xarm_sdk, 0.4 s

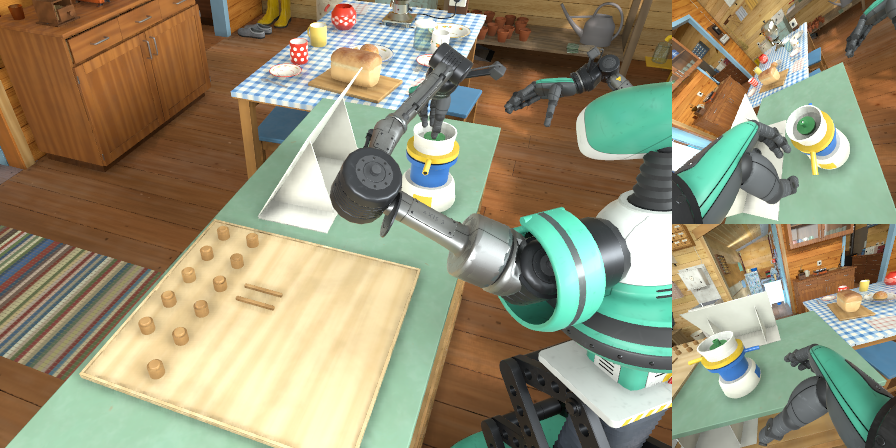R 636 -200 202, -28 71 -65, 92 39 4, 96, tips 15 -12 123, 21 106 124, 4 106 125, -13 107 122, -28 104 102. L 534 151 282, 3 0 -100, -97 24 -3, 34, tips 15 -22 124, 24 -71 125, 6 -71 125, -10 -41 66, -21 -39 59. Base. Camera -385 715 858, 73 -27 -63, -35 -94 0
right.set_servo_cartesian([636.0, -199.9, 202.0, 176.8, -49.4, 115.4])
right.set_gripper_position(850)
right.move_thumb(15.0, -12.0, 123.1)
right.move_index(21.1, 105.7, 124.2)
right.move_middle(4.0, 106.2, 125.3)
right.move_ring(-12.5, 106.7, 121.6)
right.move_little(-28.1, 104.4, 102.2)
left.set_servo_cartesian([534.2, 150.5, 282.1, -178.0, 0.3, -104.0])
left.set_gripper_position(304)
left.move_thumb(15.1, -21.9, 124.4)
left.move_index(23.7, -71.1, 125.3)
left.move_middle(5.8, -71.4, 125.2)
left.move_ring(-10.0, -40.5, 65.7)
left.move_little(-21.1, -39.3, 59.3)
base.move(0.0, 0.0, 0.0)

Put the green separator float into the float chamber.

right.set_servo_cartesian([636.3, -200.1, 201.4, 176.9, -49.4, 115.4])
right.move_thumb(14.9, -11.9, 123.1)
left.set_servo_cartesian([529.8, 154.9, 282.7, -178.5, 0.3, -104.0])
left.set_gripper_position(303)
left.move_thumb(14.8, -21.8, 124.4)
left.move_index(23.4, -71.7, 125.3)
left.move_ring(-10.1, -40.5, 65.7)
left.move_little(-21.5, -39.3, 58.7)
base.move(0.0, 0.2, 0.0)
